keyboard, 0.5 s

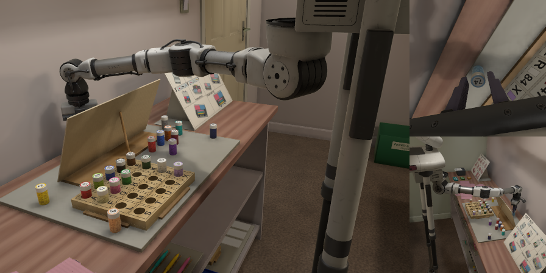R -407 457 1075, 0 100 1, 94 -1 34, 36. Base. Camera 525, 0 39 92, 100 1 0

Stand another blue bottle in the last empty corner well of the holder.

> f6 w1 x19
